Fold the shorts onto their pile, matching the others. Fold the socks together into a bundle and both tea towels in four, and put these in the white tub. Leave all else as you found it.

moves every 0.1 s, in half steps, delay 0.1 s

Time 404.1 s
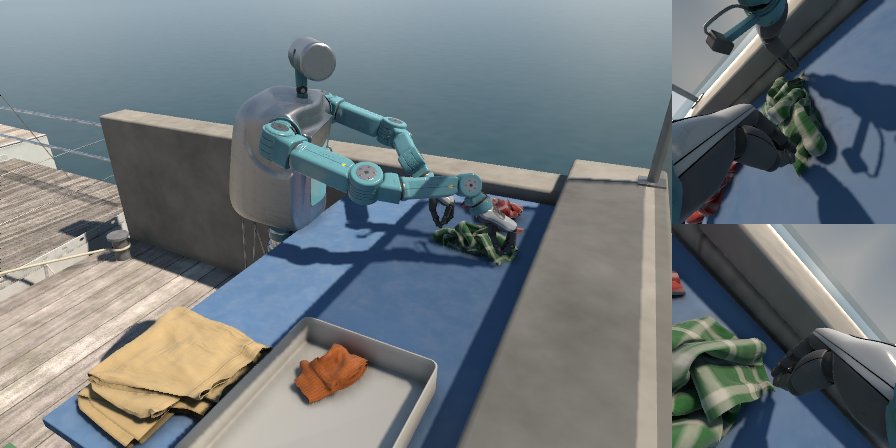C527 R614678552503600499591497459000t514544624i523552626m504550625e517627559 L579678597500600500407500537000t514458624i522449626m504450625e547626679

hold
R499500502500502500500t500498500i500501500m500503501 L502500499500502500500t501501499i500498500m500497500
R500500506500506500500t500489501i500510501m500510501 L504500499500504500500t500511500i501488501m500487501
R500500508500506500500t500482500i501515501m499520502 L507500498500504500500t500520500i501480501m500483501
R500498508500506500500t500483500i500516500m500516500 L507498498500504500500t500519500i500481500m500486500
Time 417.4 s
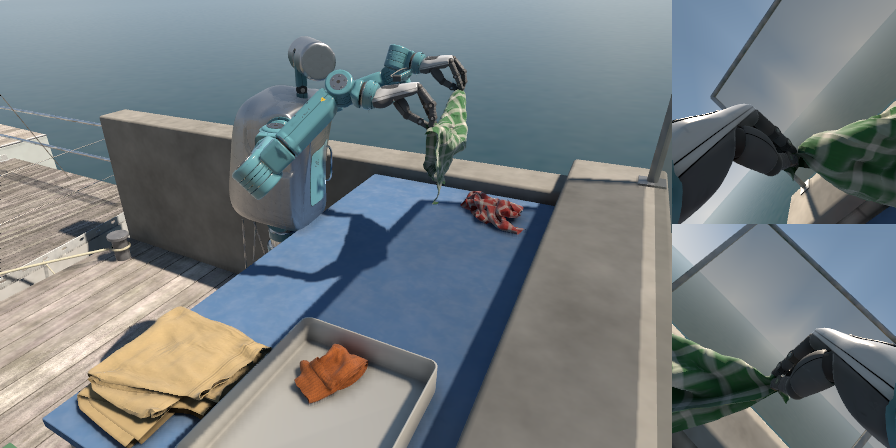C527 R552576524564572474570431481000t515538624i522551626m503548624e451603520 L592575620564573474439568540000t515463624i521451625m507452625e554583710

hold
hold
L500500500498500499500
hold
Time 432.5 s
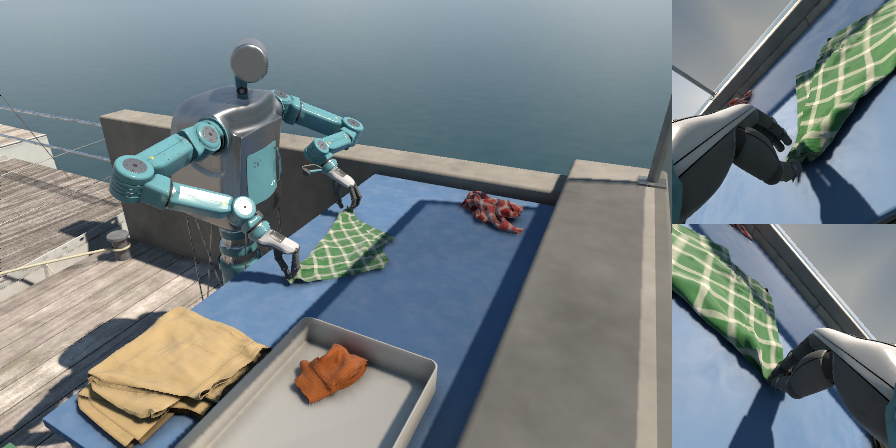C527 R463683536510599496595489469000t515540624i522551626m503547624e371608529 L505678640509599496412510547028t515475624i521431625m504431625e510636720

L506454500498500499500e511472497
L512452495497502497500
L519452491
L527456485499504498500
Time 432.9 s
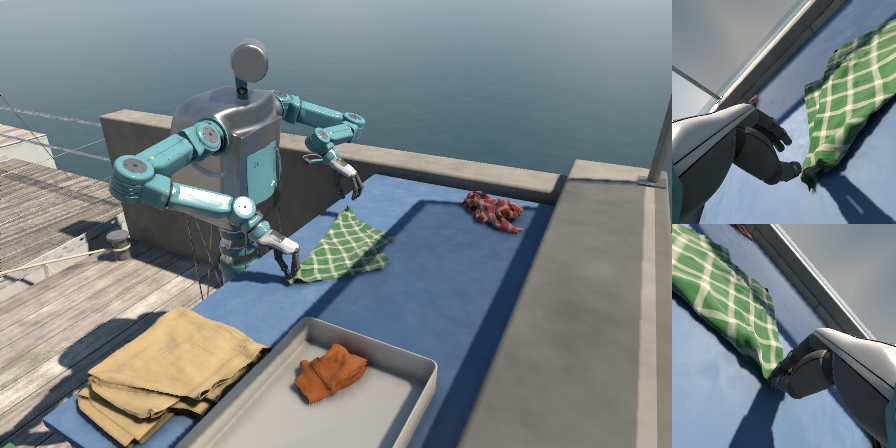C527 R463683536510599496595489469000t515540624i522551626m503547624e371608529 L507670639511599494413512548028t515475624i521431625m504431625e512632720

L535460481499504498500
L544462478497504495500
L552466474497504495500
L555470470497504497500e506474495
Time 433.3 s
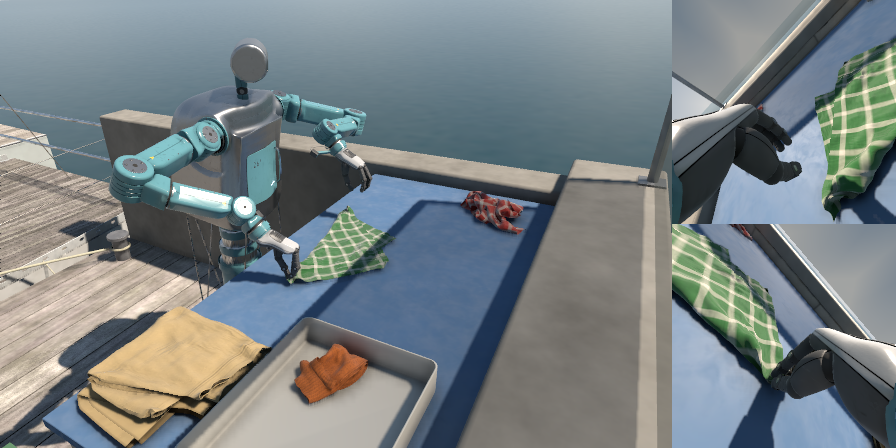C527 R463683536510599496595489469000t515540624i522551626m503547624e371608529 L515661635513599493415515550028t515475624i521431625m504431625e514627720

L550478471499504498500
L542484477499504498500
L532490484499502498500
L520494489
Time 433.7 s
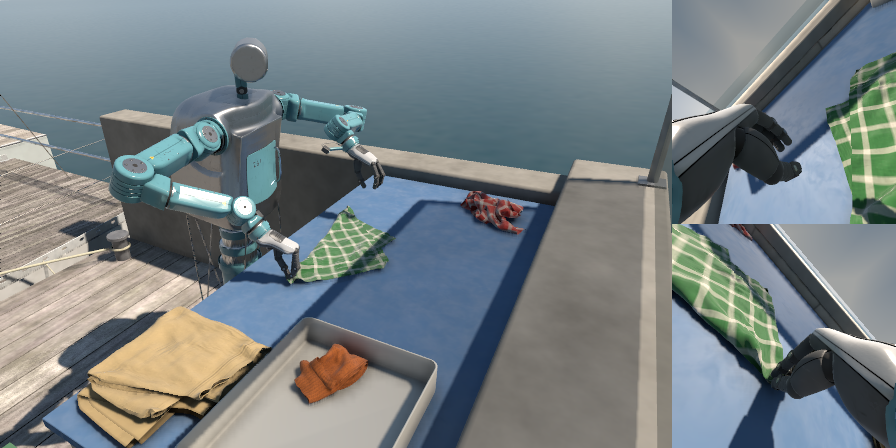C527 R463683536510599496595489469000t515540624i522551626m503547624e371608529 L525657630514599492416516552028t515475624i521431625m504431625e515623718

L510498495
hold
hold
hold
R501500502
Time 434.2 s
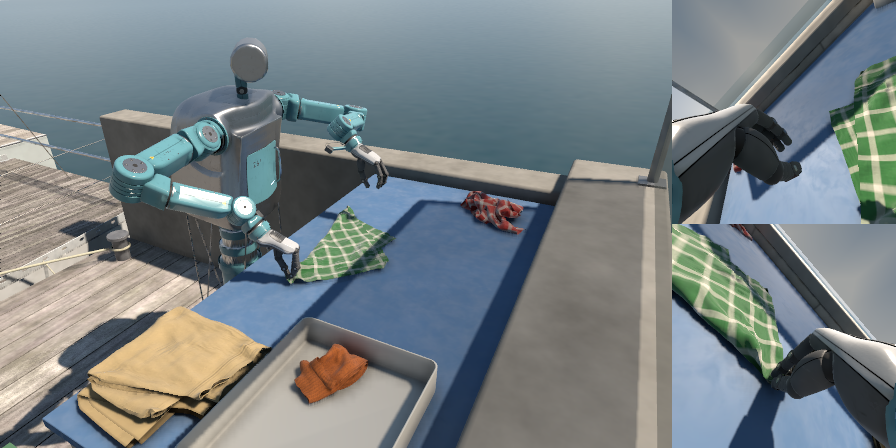C527 R463683537510599496595489469000t515540624i522551626m503547624e371608529 L527656629515599491416517552028t515475624i521431625m504431625e515622718

R505500506500498500500 B501499498
R509500511 B501497496
R512500514502498501500 B501495494
R517500520500496500500 L498500499 B502494492
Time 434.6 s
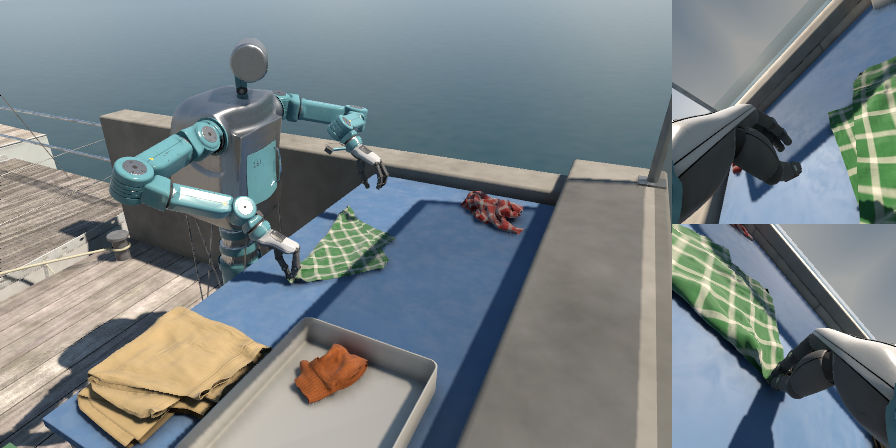C527 R464683537510599496595490469000t515540624i522551626m503547624e371609529 L527656627515599491417517553028t515475624i521431625m504431625e515622716

R520500525500496500500 B502493490
R524502530500496500500 B502491489
R526500533500494500500 B503490487
R529500536500494500500 B503489486
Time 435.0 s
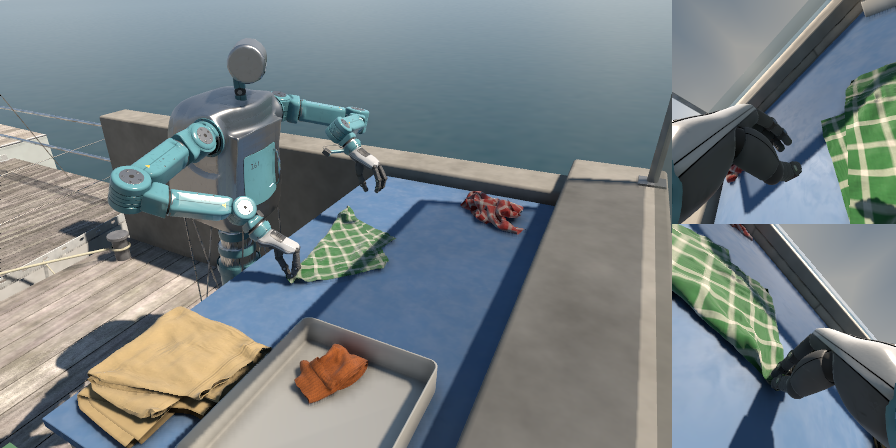C527 R463683537510599496595490469000t515540624i522551626m503547624e370615524 L525656618514599491419517556028t515475624i521431625m504431625e516622707

R532500541500494500500 B503488484
R534500546500492500500 B504486483
R536500546501492498500 B504486482
R538502547500492500500e545536497 B504485481
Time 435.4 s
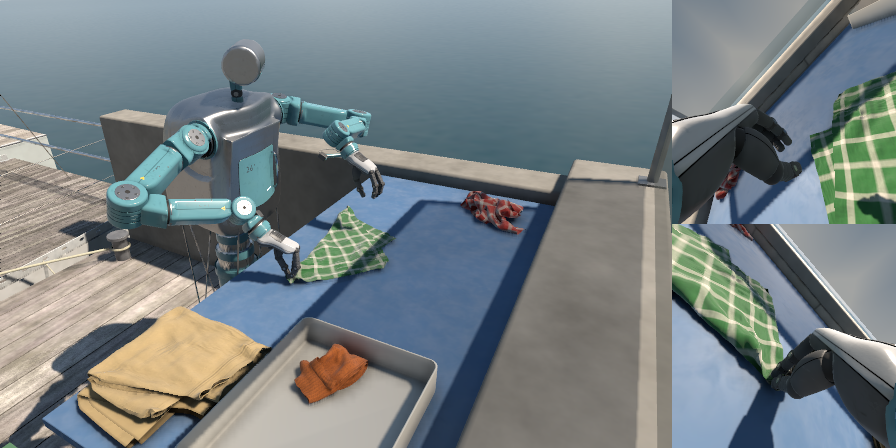C527 R464683536510599496595489470000t515540624i522551626m503547624e369623519 L522656605514599490422517560028t515475624i521431625m504431625e518622695

R539500551500492500500 B504485480
R541498552500492500500 B504485480
R540500554500492500500 B504485480
R540500554500492500500 B504484480
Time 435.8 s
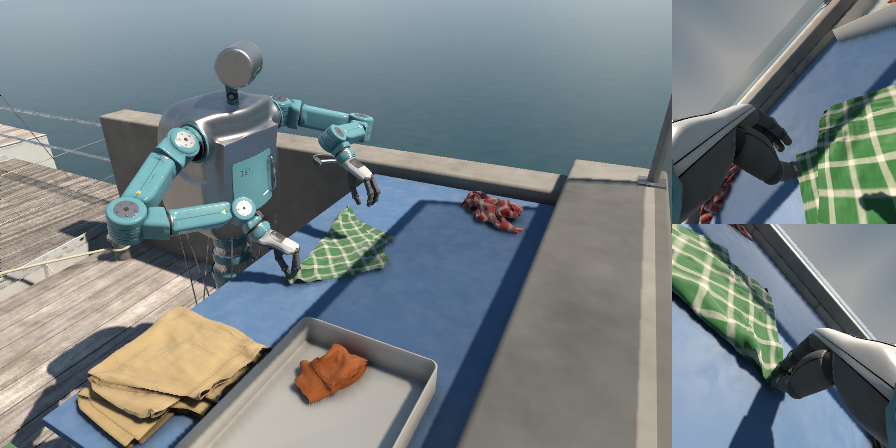C527 R464683536510599496595490469000t515540624i522551626m503547624e369629515 L517656593513599489425517564028t515475624i521431625m504431625e518623684

R541502552500490500500 B504484480
R539502549500490500500 B504484480
R539500549500492500500 B504485481
R538500549500494500500 B503486482
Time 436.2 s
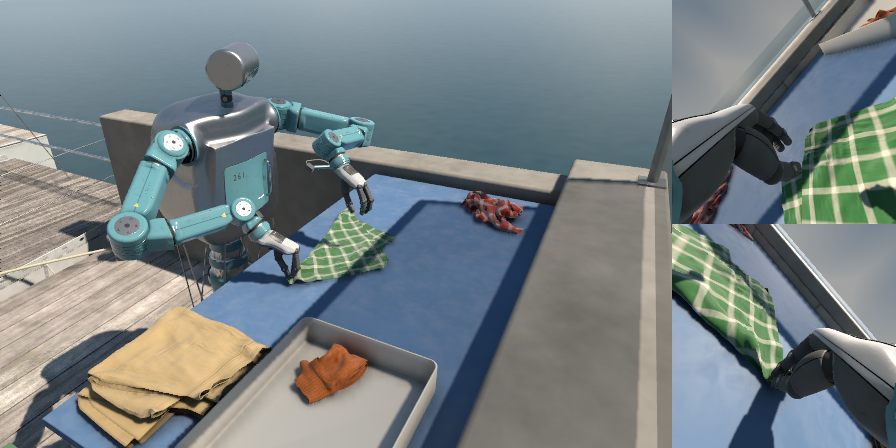C527 R463683536510599496595490470000t515540624i522551626m503547624e371639510 L511656577513599488430517569028t515475624i521431625m504431625e518623666

R534500546500494500500 B503487482
R533500543501492498500e546516507 B503487483
R532500539501492498500 B504488485
R527500535500494500500 B503489486
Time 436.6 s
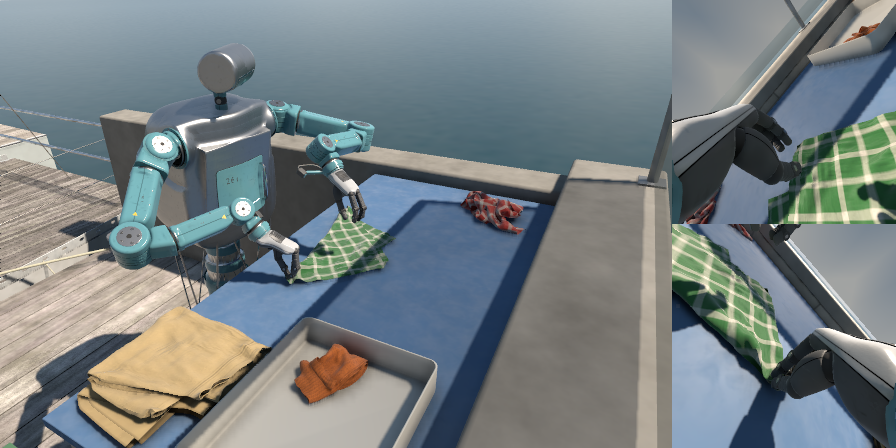C527 R463683536510599496595489470000t515540624i522551626m503547624e372643508 L506656567512599488433517572028t515475624i521431625m504431625e517623657

R524500532500496500500 B503490487
R521498529500496500500 B502492489
R518500522500496500500 B502493491
R516500517 B501495493
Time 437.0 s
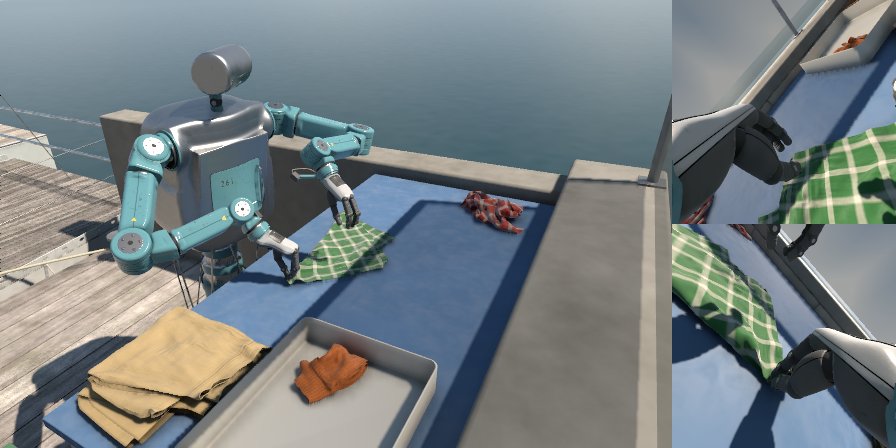C527 R463683536510599496595489469000t515540624i522551626m503547624e373646506 L502656558512599487436517575028t515475624i521431625m504431625e516623648

R511500514500498500500 B501496495
R505500510
B500499499
R502500501
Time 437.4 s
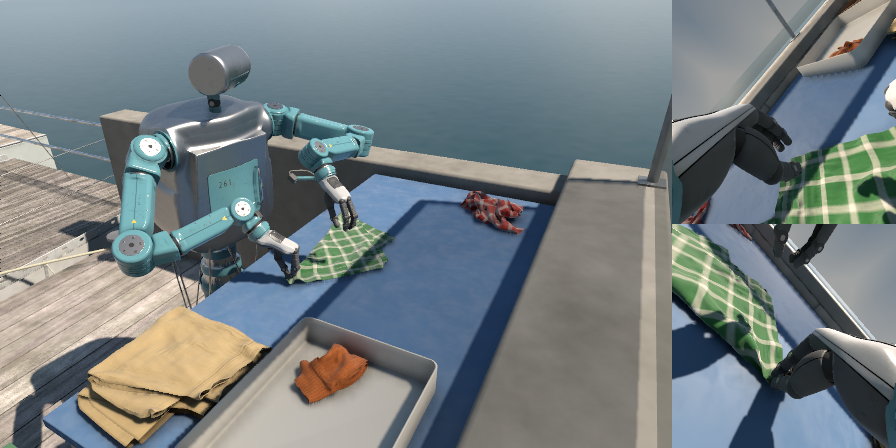C527 R463683536510599496595489469000t515540624i522551626m503547624e373647506 L500656556511599487437517575028t515475624i521431625m504431625e516623644

hold
R500500500
hold
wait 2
L516500509
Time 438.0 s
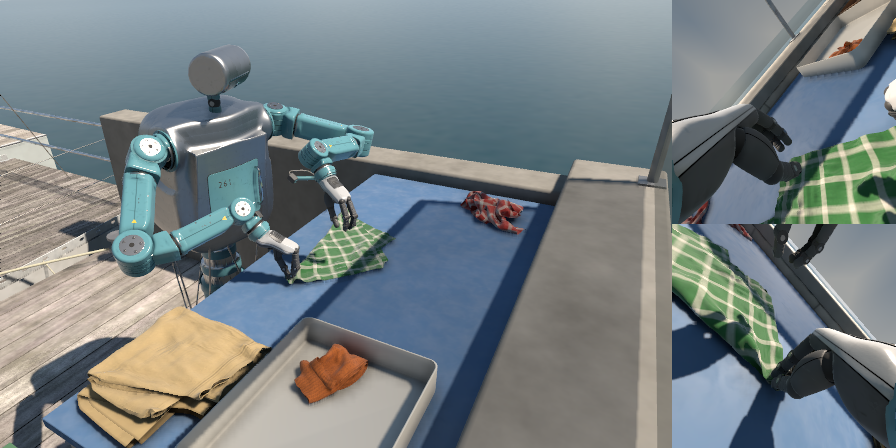C527 R463683536510599496595489469000t515540624i522551626m503547624e373647506 L500656556511599487437517575028t515475624i521431625m504431625e516623644

L532502518502498501500
L550504528501496502500
L560506530503494503500
L571510528503492503500
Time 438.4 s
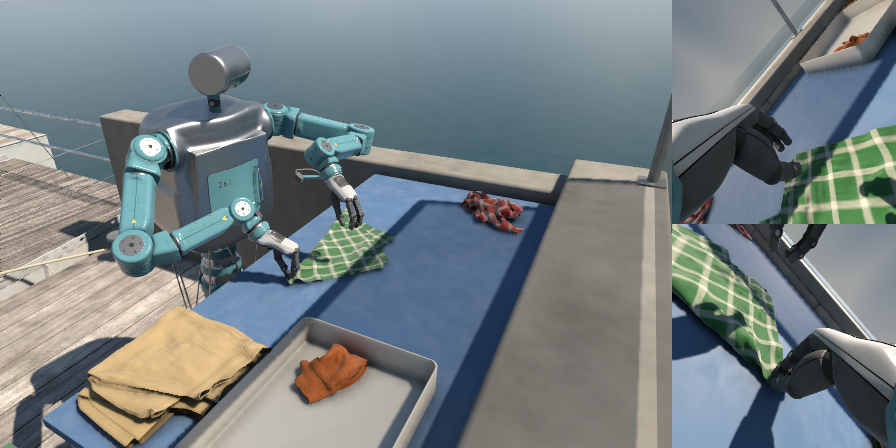C527 R463683536510599496595489469000t515540624i522551626m503547624e373647506 L506657559511599488436516575028t515475624i521431625m504431625e517623649

L575516522503492503500
L570522511503492503500
L561526497505492506500e501498502
L549530481505494506500e499498483
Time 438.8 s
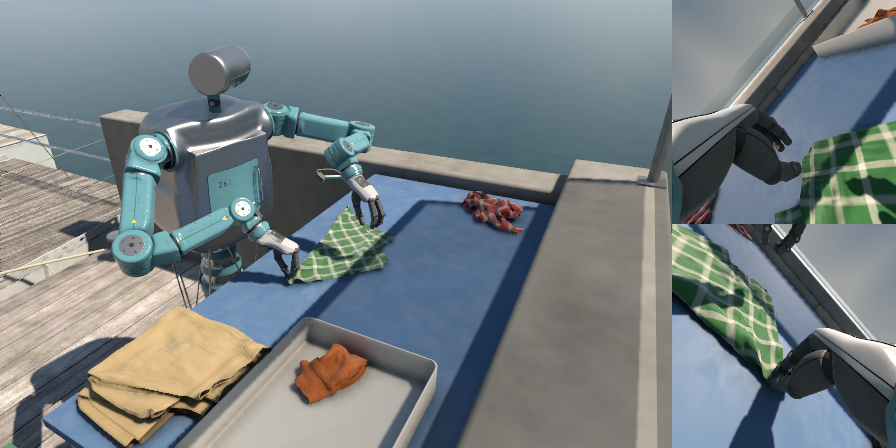C527 R463683536510599496595489469000t515540624i522551626m503547624e373647506 L521660564509599491431513571028t515475624i521431625m504431625e518623657

L539532468505498506500
L525536459505500504500
L513536456505502504500
L504530459505502504500
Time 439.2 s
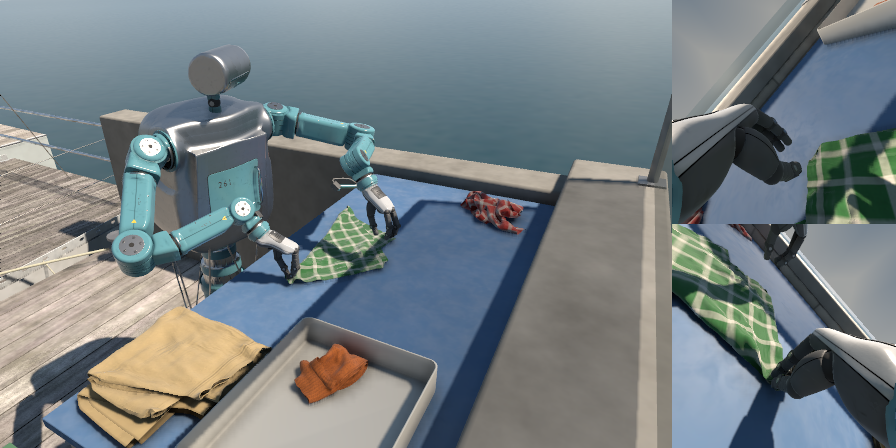C527 R463683536510599496595489469000t515540624i522551626m503547624e373647506 L529667558505600495429507570028t515475624i521431625m504431625e517624651

L501522469
L501512484
hold
hold
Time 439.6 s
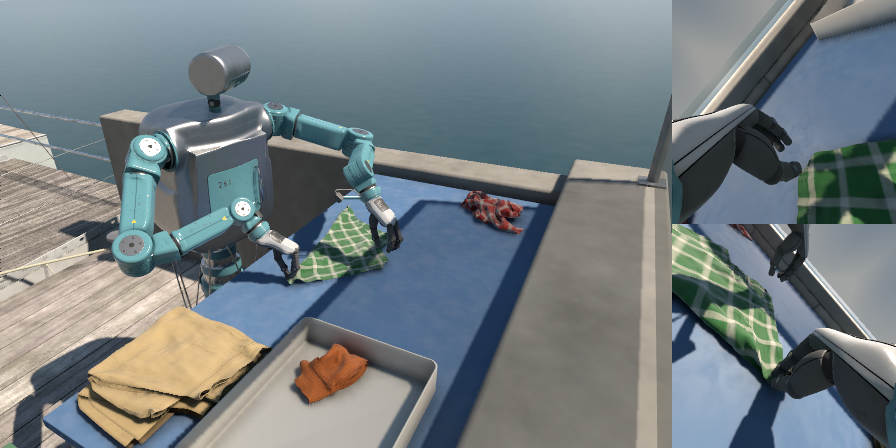C527 R463683536510599496595489469000t515540624i522551626m503547624e373647506 L530672552503600498429504571028t515475624i521431625m504431625e515625644

hold
L496500499500504500500t500499500
L494500498499510502500t500494499i500503499m500502499
L490502499499514502500t500499500i499500500m500501500
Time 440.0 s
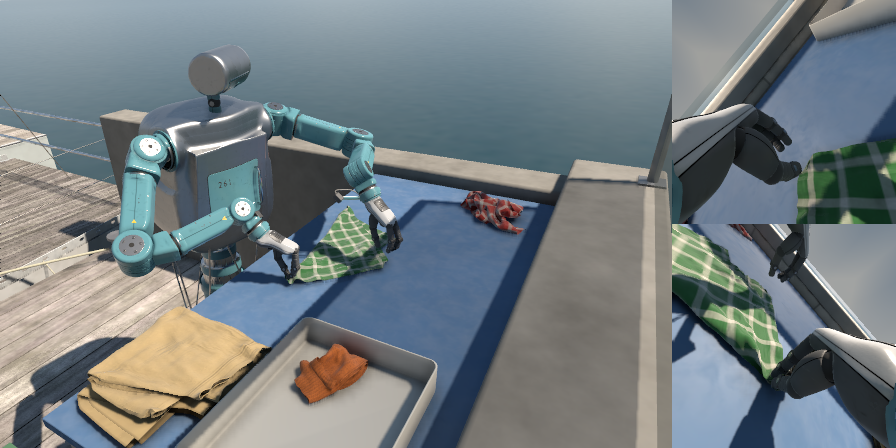C527 R463683536510599496595489469000t515540624i522551626m503547624e373647506 L529672551502600497432503573026t515473624i521432625m504431625e515625644

L488504498500518500500t500495499i500503500m500502500
L484508499500524500500t500502501i500499501m500500501
L484512499500530500500i500500501
L485518500500532500500
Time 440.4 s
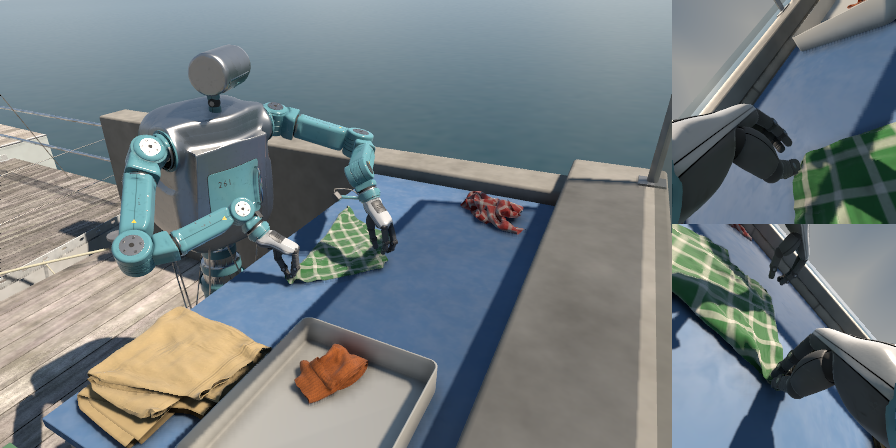C527 R463683536510599496595489469000t515540624i522551626m503547624e373647506 L527673551502600497443504582024t515472624i521433625m504432626e515626646

L488520498502532501500
L490522499501530502500
L492522500499528502500
L494526500500522500500
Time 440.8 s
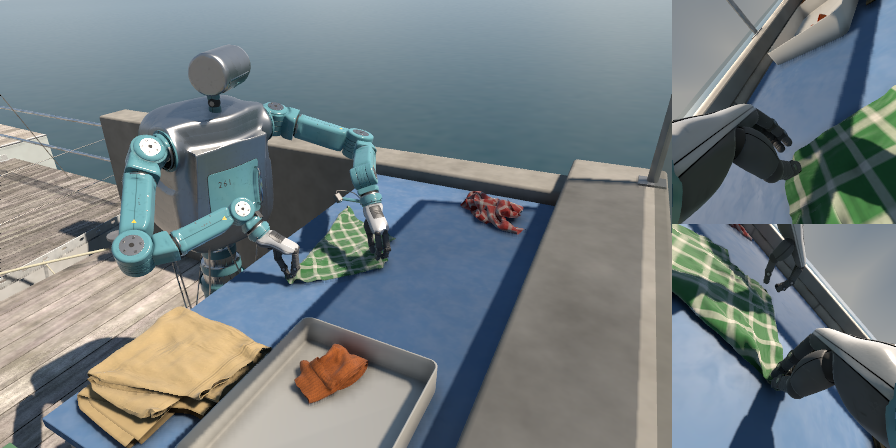C527 R463683536510599496595489469000t515540624i522551626m503547624e373647506 L524678551500600497465503594026t515473625i521432626m504432626e515628648

L498528501500516500500e499504502
L498530501500510500500
L500528500
L498524499500502500500
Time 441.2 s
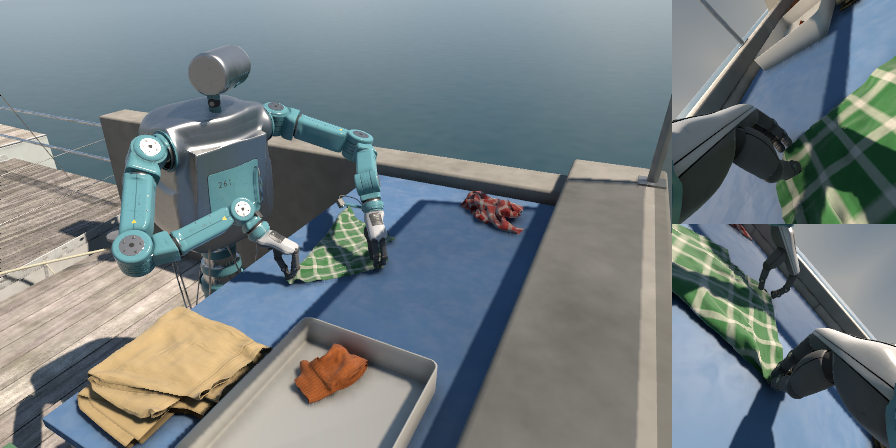C527 R463683536510599496595489469000t515540624i522551626m503547624e373647506 L523683551501600497473503596026t515473625i521432626m504432626e515629648

L500516500500502500500
L500508500
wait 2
Lt500494500i500507500m500506500
hold
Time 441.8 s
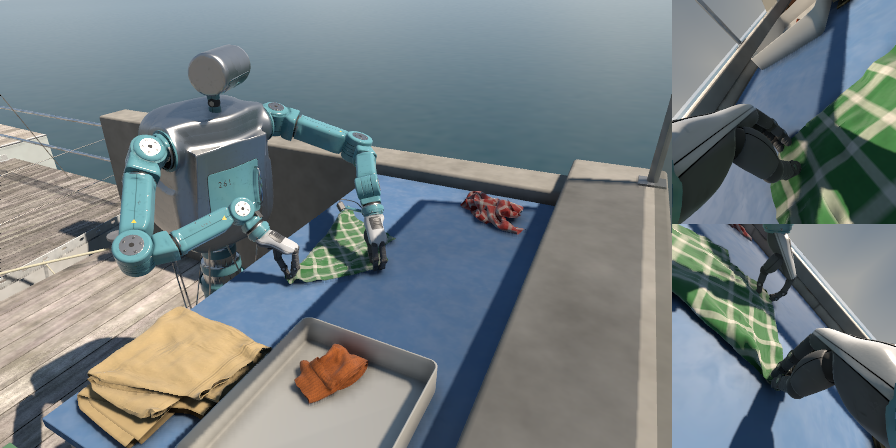C527 R463683536510599496595489469000t515540624i522551626m503547624e373647506 L523685551501600497474503597026t515474625i521432626m504432626e515630648

Lt500494499i500507499m500506499
Lt500494499i500507499m500506499
Lt500495500i500506500m500506500
Li500505500
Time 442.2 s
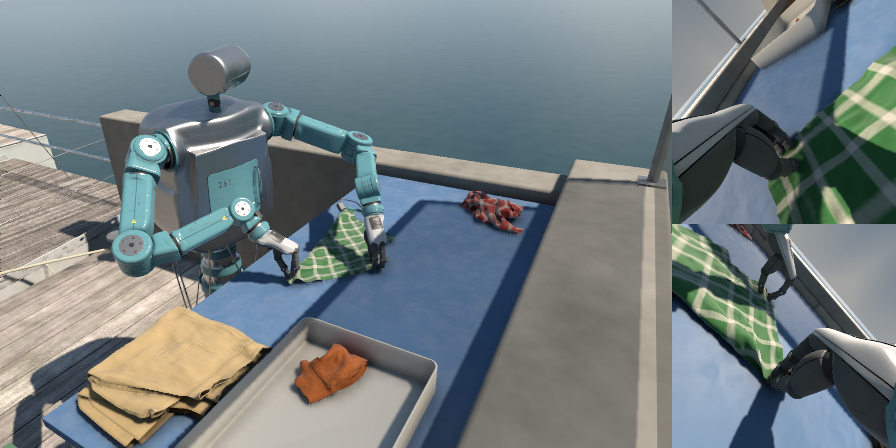C527 R463683536510599496595489469000t515540624i522551626m503547624e373647506 L523686551501600497474503597013t515468624i521441625m504439625e515630648

Lt500496500i500506500m500505500
Lt500494500i500506500m500506500
Lt500494500i500506500m500506500
Lt500493499i500507498m500506499
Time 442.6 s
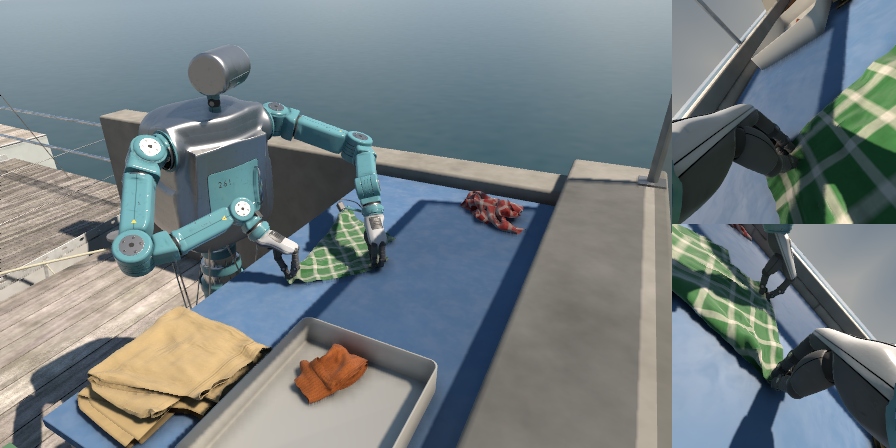C527 R463683536510599496595489469000t515540624i522551626m503547624e373647506 L523685551501600497474503597003t515465625i521447626m504447626e515630648

Lt500498499i500503499m500506500
Lt501482494i499512496m500504498
Lt503469487i498519491m501508495
Lt505459480i497525487m501510493
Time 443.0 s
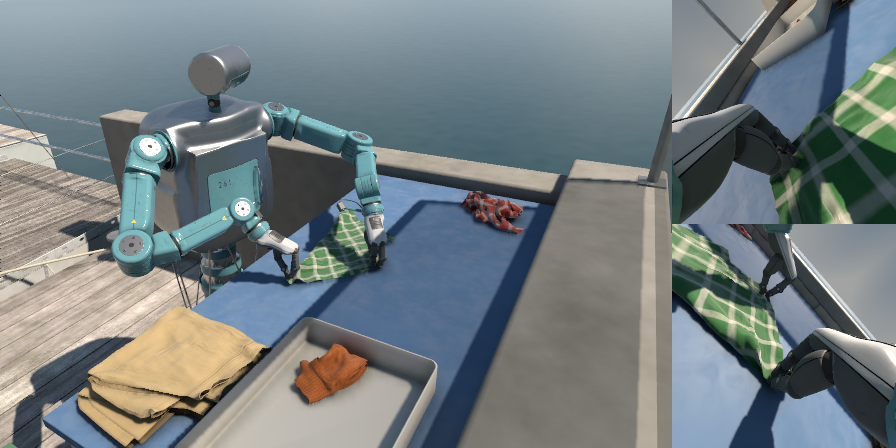C527 R463683536510599496595489469000t515540624i522551626m503547624e373647506 L523685551501600497474503597000t515465625i521450625m504452626e515630648

hold
hold
Li497523487m501510494
hold
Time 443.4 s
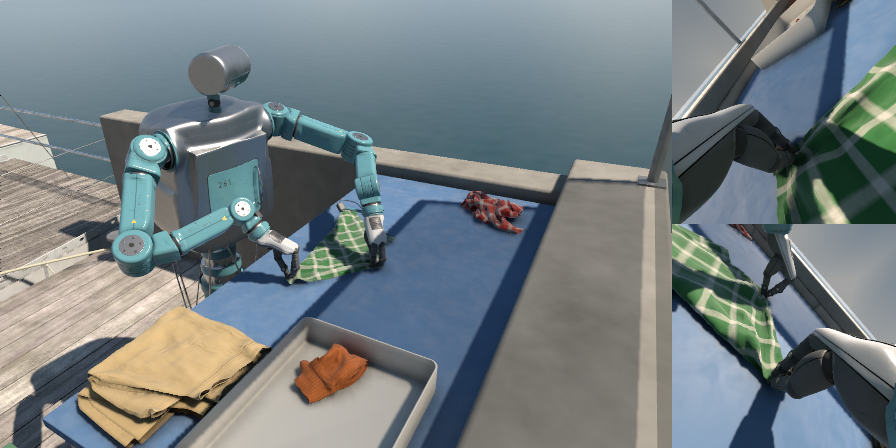C527 R463683536510599496595489469000t515540624i522551626m503547624e373647506 L523686551501600497474503597000t513458624i521453625m503452624e514630648

Lm501511494
hold
hold
hold
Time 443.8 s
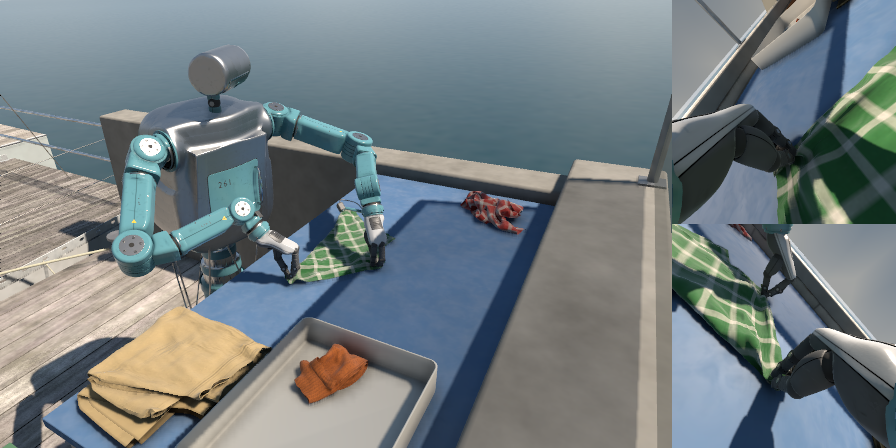C527 R463683536510599496595489469000t515540624i522551626m503547624e373647506 L523686551501600497474503597000t512458624i521454624m504451625e514630648

Lt508467482
hold
L502500501
L502490501
L500480500
L500474500
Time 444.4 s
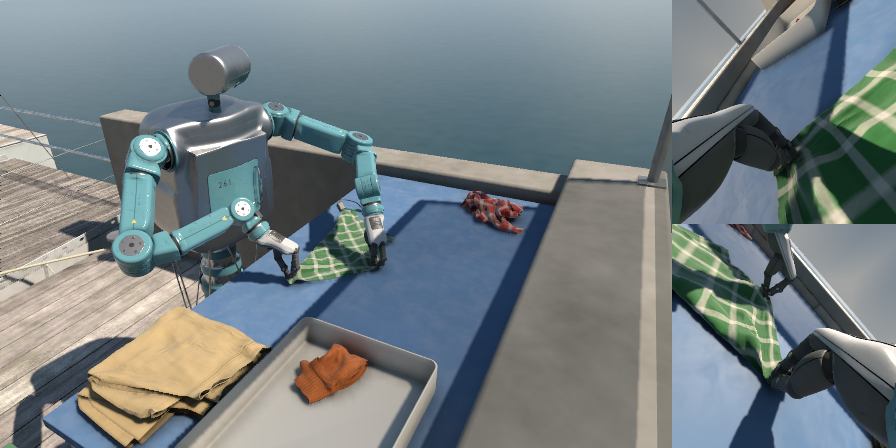C527 R463683536510599496595489469000t515540624i522551626m503547624e373647506 L523684551501600497474503597000t512453622i521456623m502450626e515629648

L500474500t508472484
L500476500498500499500
L500482500
hold
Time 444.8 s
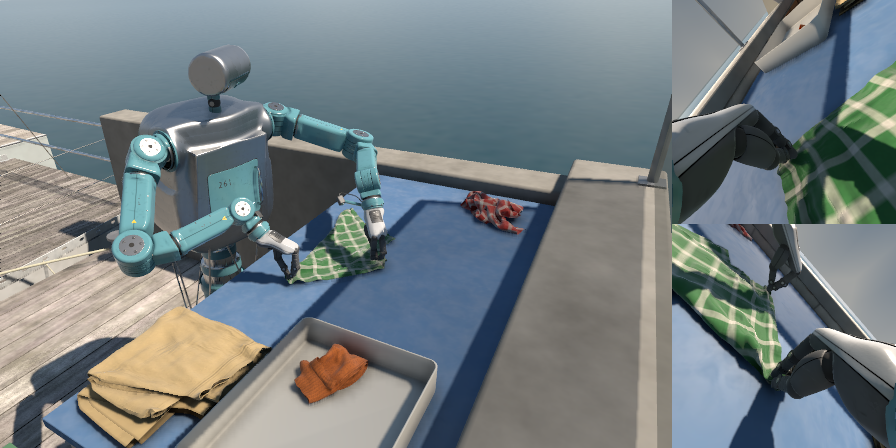C527 R463683536510599496595489469000t515540624i522551626m503547624e373647506 L523679551501600497474504596000t512451622i521457623m502451625e515627649

L500498500t504495498i500501499m502502498
hold
Lt505490496i499505497m502505497
Lt506480490i498514493m501509495
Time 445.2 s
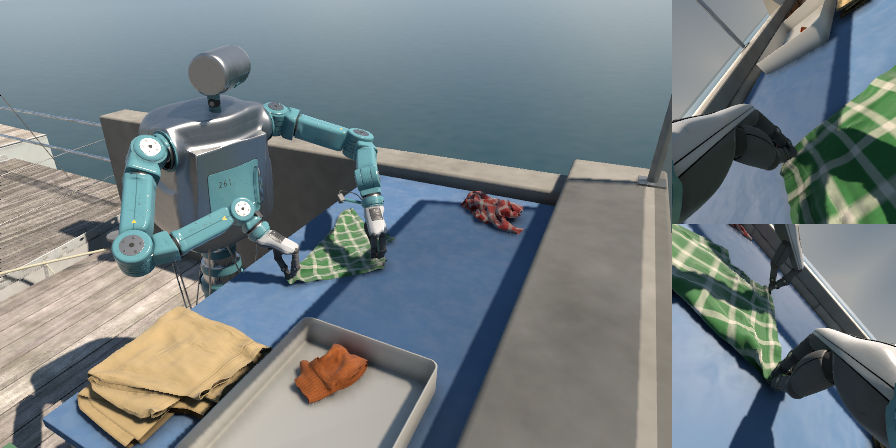C527 R463683536510599496595489469000t515540624i522551626m503547624e373647506 L523679551501600496474504596000t513451622i522454624m503449625e516627649

Lt504484492i498511495m500508496
Lt503493496i500505498m500505498
Lt502502500i503499501m501501500
Lt502506501i503496502m501500501
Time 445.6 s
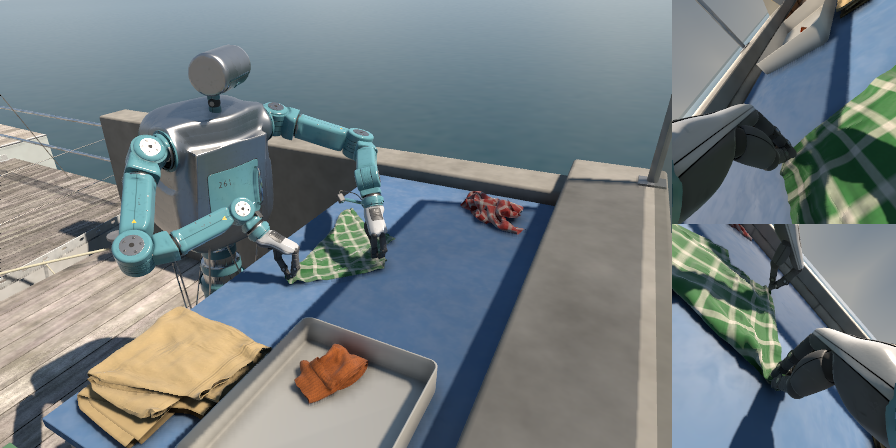C527 R463683536510599496595489469000t515540624i522551626m503547624e373647506 L523679551501600496474504596000t512451621i522454624m502449625e516627649

Lt501505500i502496501
Lt500505500i502496501m499499500
Lt499513502i503489503m499491501
L498500501t499525502i504473505m498478502
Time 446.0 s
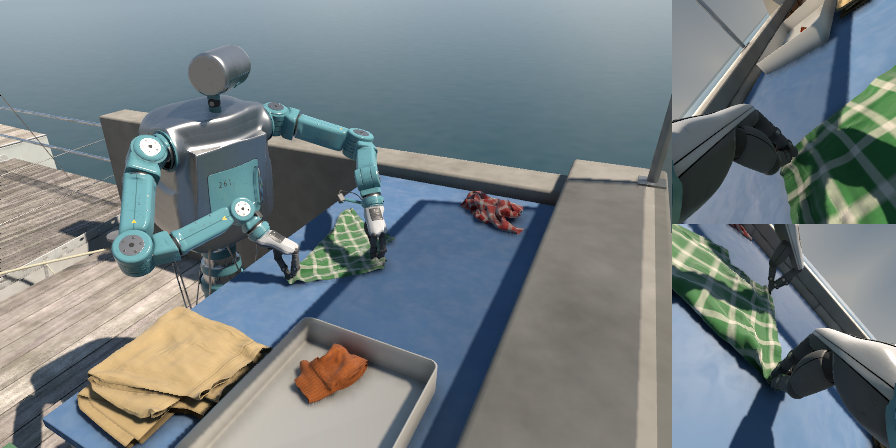C527 R463683536510599496595489469000t515540624i522551626m503547624e373647506 L523679551501600496474504596000t512455621i523453624m502448626e515627649

Lt500530502i504467504m500473503
L498502501502500501500i501477501m500485500
L498502501t501511500i498486498m502491498
L498500501t502504501i498492498
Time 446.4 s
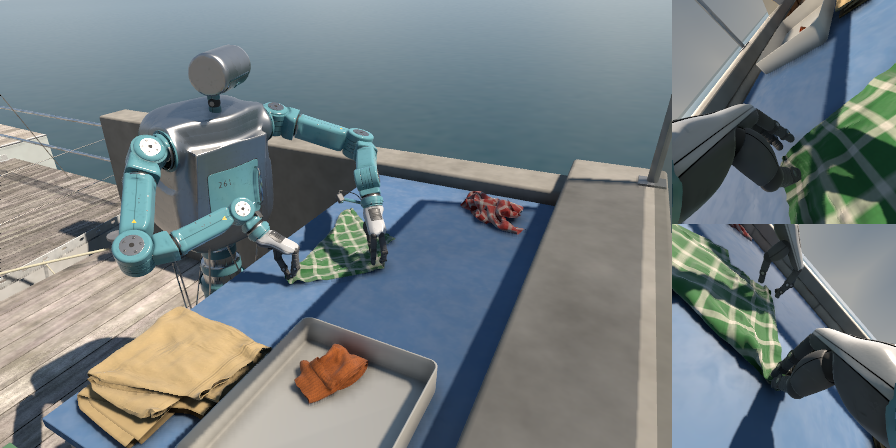C527 R463683536510599496595489469000t515540624i522551626m503547624e373647506 L523679551501600497474503597043t512483623i526425629m502425628e515627649

L498500501t502501501i497497498
L498500501i498500499
L498502501t501499500
L498502501t501499500i499501499
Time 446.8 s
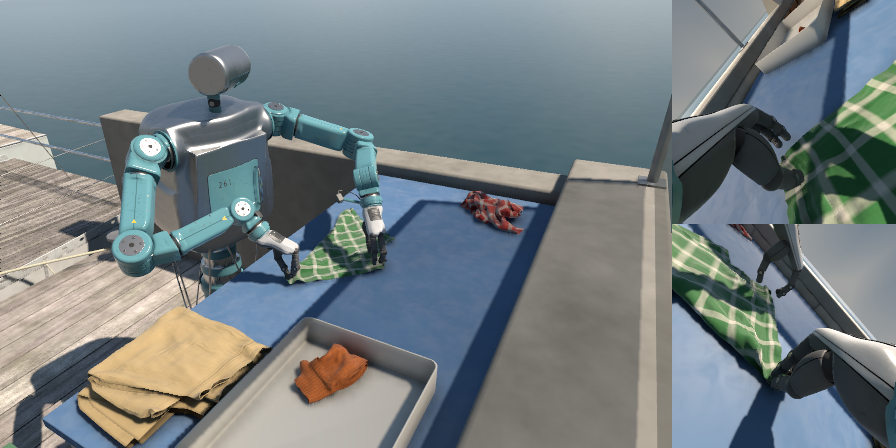C527 R463683536510599496595489469000t515540624i522551626m503547624e373647506 L522679552501600497474503597048t513485624i523422627m503422626e516627649

L496500501502500501500m501501499
L496500501t501499501i499501499
L496500501
hold
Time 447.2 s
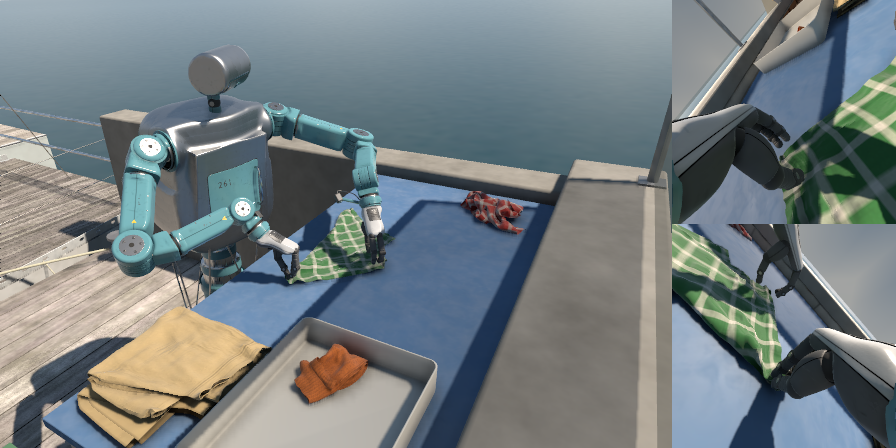C527 R463683536510599496595489469000t515540624i522551626m503547624e373647506 L521679552500600498474502597046t514484624i522423626m504423625e516627649

hold
L500510500
L500520500
L500524500
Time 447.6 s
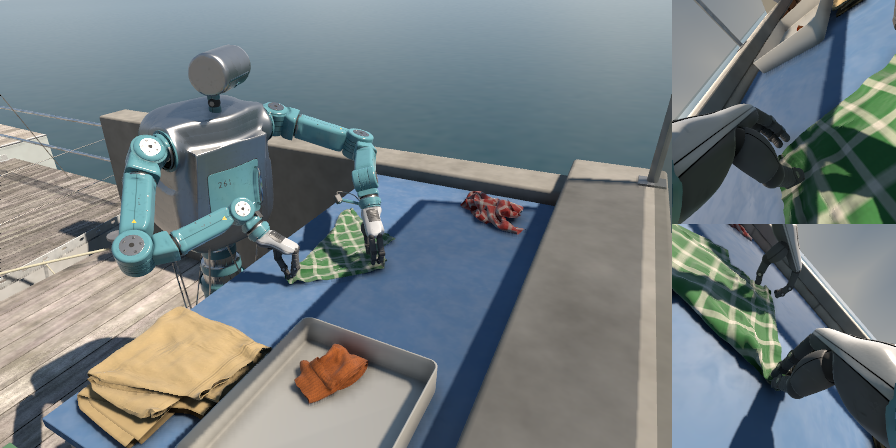C527 R463683536510599496595489469000t515540624i522551626m503547624e373647506 L521681552500600498474502597045t515484625i521423625m504423625e515628649

L500522500
L500522500
L500520500
L499514502
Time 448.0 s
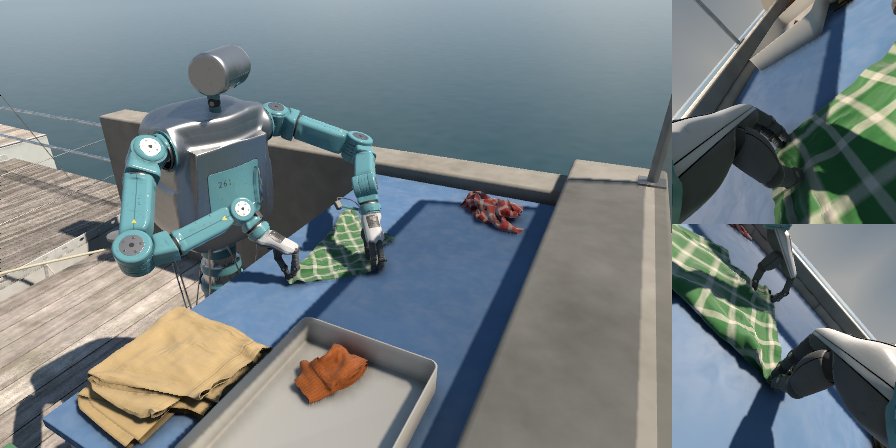C527 R463683536510599496595489469000t515540624i522551626m503547624e373647506 L521685552500600498474502597046t515484625i521423625m504423625e514631649

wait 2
Lt501500500
Lt501497500i500503500m500502500
Lt501495500i500505500m500505500
L500506500i500505500
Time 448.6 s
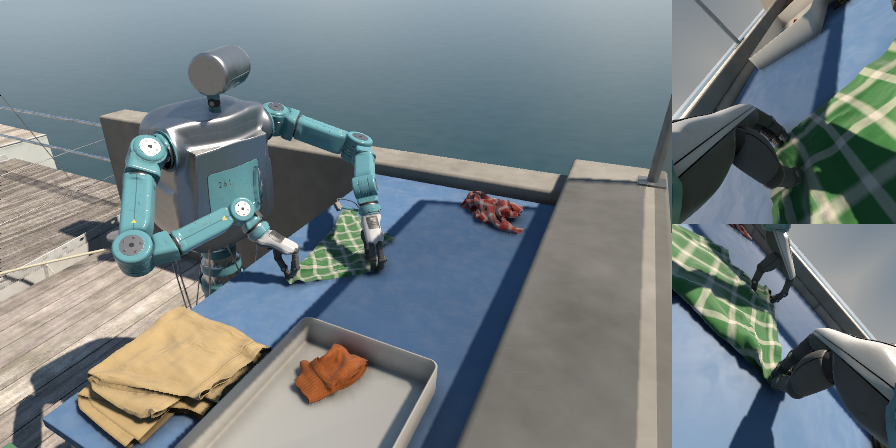C527 R463683536510599496595489469000t515540624i522551626m503547624e373647506 L521686552500600498474502597044t515483625i521425625m504424625e514631649

Lt500495500i500505500m500505500
Lt500495500i500505500m500505500
Lt500495500i500505500
Lt500494500i500505500m500505500
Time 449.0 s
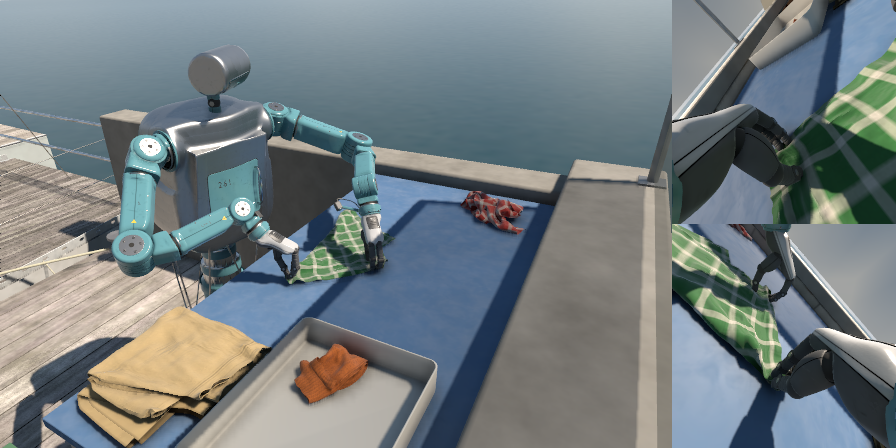C527 R463683536510599496595489469000t515540624i522551626m503547624e373647506 L521685552500600498474502597033t515480625i521432625m504431625e514631648

Lt501494500i500505500m500505500
Lt501493499i500505500
Lt501493499i500505500m500505500
Lt500493500i500505500m500505500
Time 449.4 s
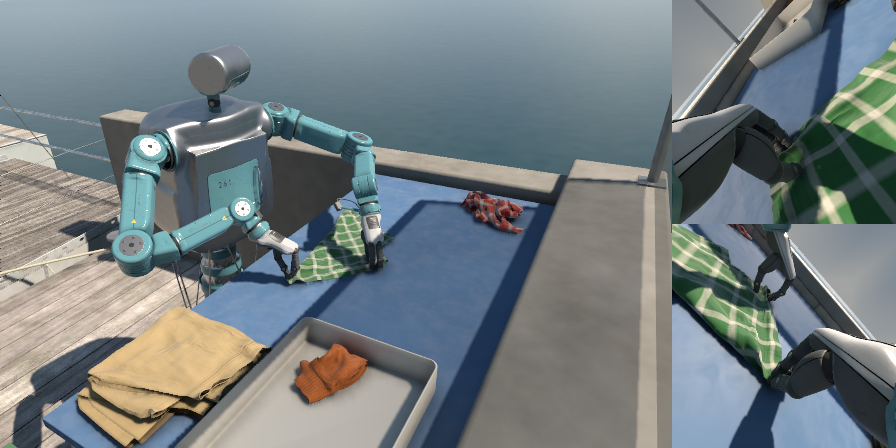C527 R463683536510599496595489469000t515540624i522551626m503547624e373647506 L521686552500600498474502597022t515474624i521438626m504436625e514631648

Li500506500m500505500
Lt500495500i500506500m500505500
Lt500493499i500506499m500505500
Lt500493499i500506499m500505500
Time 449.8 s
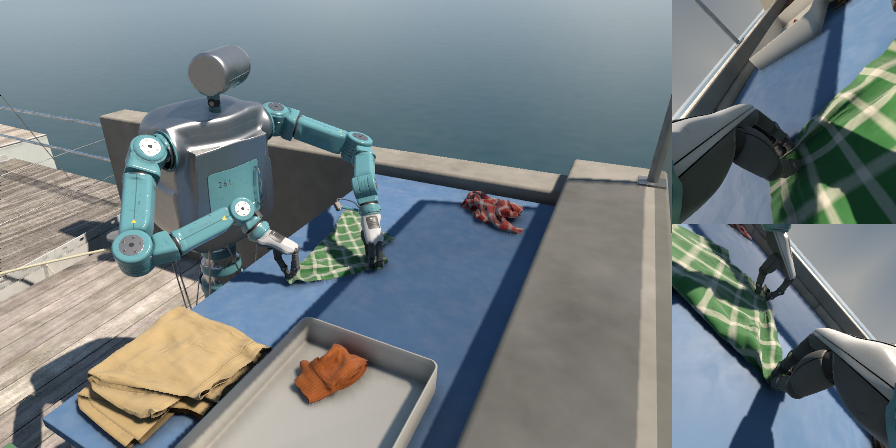C527 R463683536510599496595489469000t515540624i522551626m503547624e373647506 L521685552500600498474502597013t515470625i521443626m504442625e514631649

Li500506500m500505500
Lt500495500m500505500
Li500505499m500505500
Lt500494500i500505498m500505500
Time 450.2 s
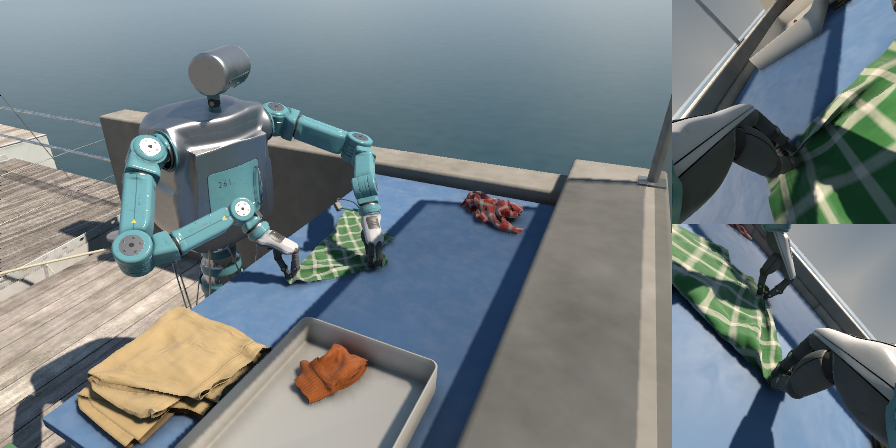C527 R463683536510599496595489469000t515540624i522551626m503547624e373647506 L521685552500600498474502597002t515466625i521449626m504448625e514631649

Lt501497499i500503499m500501499
Lt502484495i498511496m500504497
Lt504471488i497520491m501509495
Lt505463481i496526486m501513493
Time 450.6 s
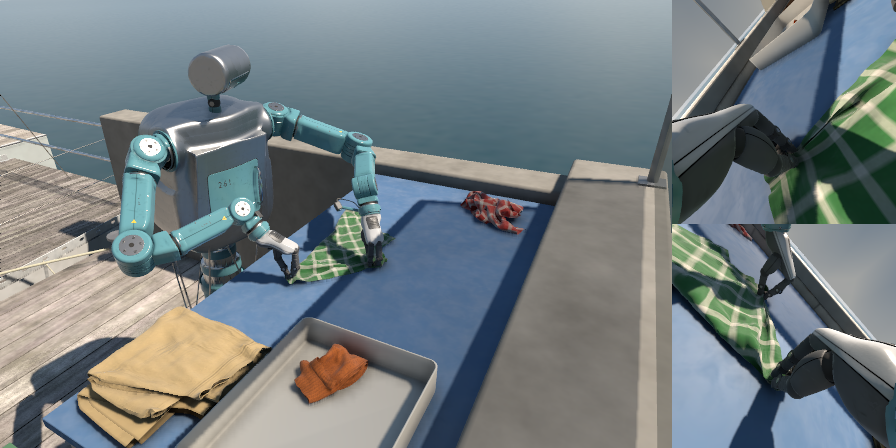C527 R463683536510599496595489469000t515540624i522551626m503547624e373647506 L521685552500600498474502597000t514464625i521451625m504450625e514631649

hold
hold
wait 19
R500496500500502500500 L501500502
R502490501500504500500 L501492502498500499500
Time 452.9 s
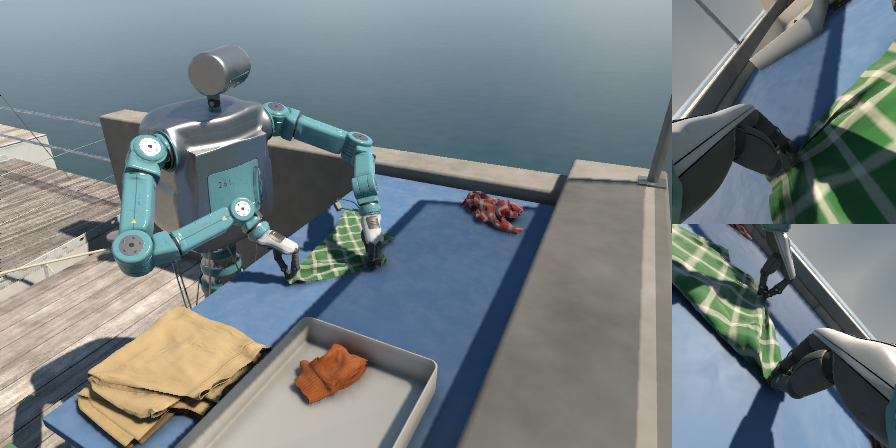C527 R463683536510599496595489469000t515540624i522551626m503547624e373647506 L521686552500600498474502597000t514463624i522451625m505451625e514631649

R502484501501506498500 L501482502
R502480501499506498500 L499472502496498499500e506484508
R502474501499508498500 L500464500494498500500
R504470501499512498500 L501458502494498500500
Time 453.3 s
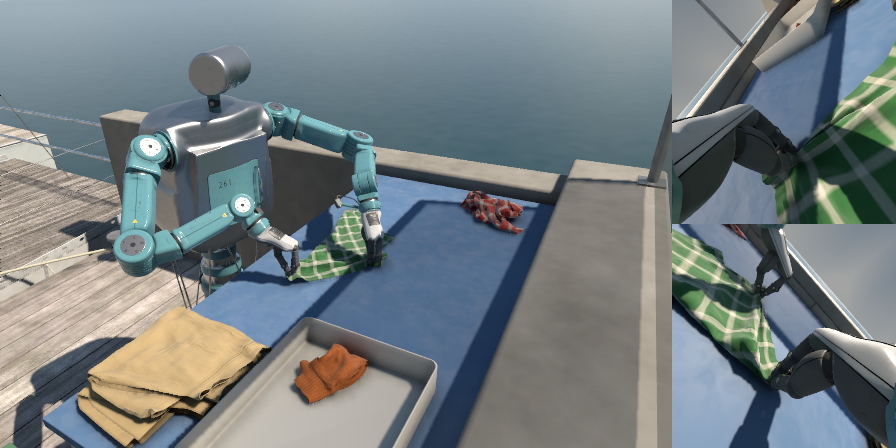C527 R463680536511599495593488466000t515540624i522551626m503547624e375647506 L521682552501600496474504596000t514463624i522451625m505451625e515629650

R506462502499514498500 L505452506492498498500
R508456502497514497500 L507448506493498496500
R511452503495514496500 L509446511493498496500
R516452503494516498500 L512446514492500498500
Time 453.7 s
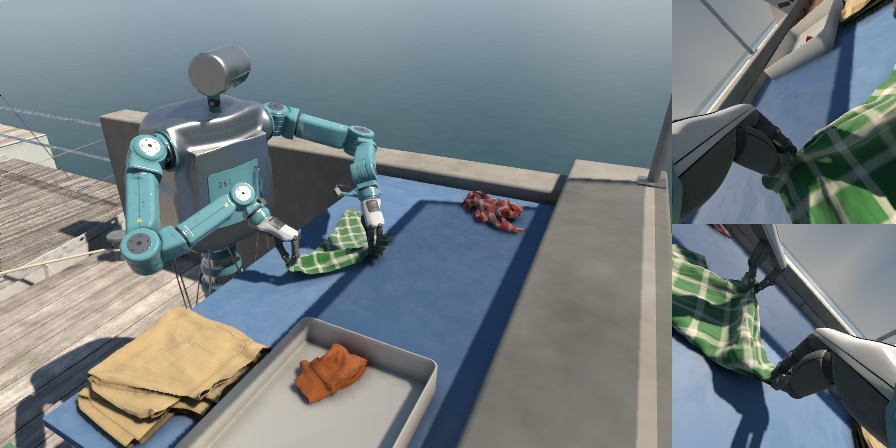C527 R464672537513599493589486458000t515540624i522551626m503547624e380646507 L522672553503600491472509596000t514463624i522451625m505451625e517626653

R519450506494516498500 L515448519492500498500
R523448507492514498500 L519448520493498496500
R525448506492514498500e562474510 L520448523493498496500
R528448504494514498500 L522448523493498496500
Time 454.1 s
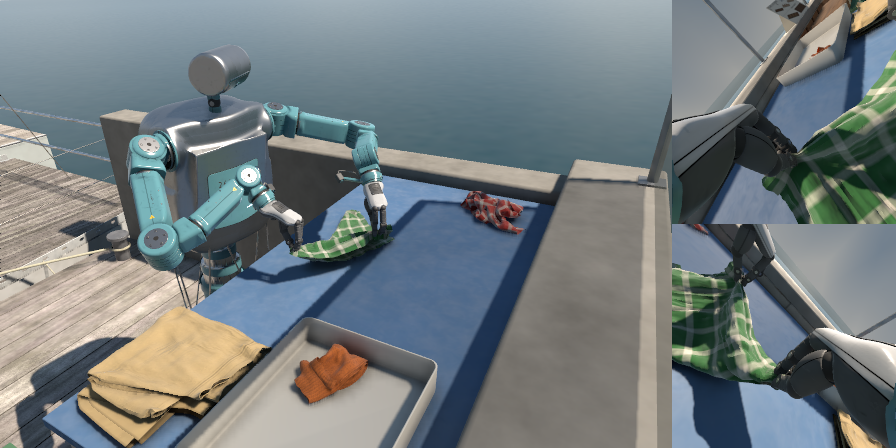C527 R469660537514598486583481448000t515540624i522551626m503547624e394643509 L526659557506599485472516594000t514463624i522451625m505451625e518621661

R530446503494514498500 L524448524493498496500e503474530
R530446503492514498500 L523450521493498496500e503472530
R529446500492516498500 L521450519492498498500e502480521
R528446498494516498500e548446508 L519450514492500498500e501484519
